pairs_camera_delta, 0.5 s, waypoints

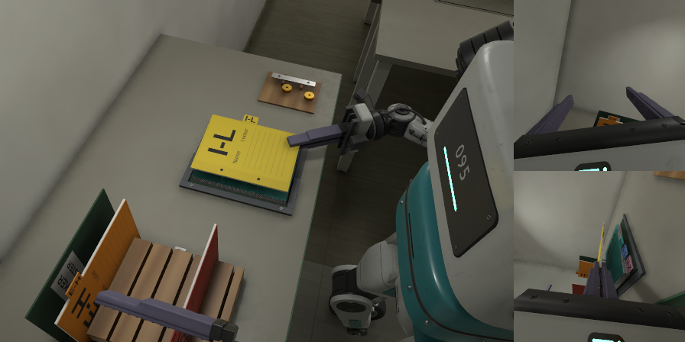R 80 -62 876, -96 22 -18, -4 51 86, 4. L -164 195 387, -96 -25 16, 27 -95 16, 128. Base. Camera 735, 6 -58 -81

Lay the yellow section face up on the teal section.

R: position x=-1 y=+11 z=+16 rotation rx=-0.1 ry=-0.2 rz=+0.0 grip=-4 | L: position x=+0 y=+0 z=+0 rotation rx=+0.0 ry=-0.1 rz=+0.0 | base forward=+0 left=+0 turn_left=+0.0
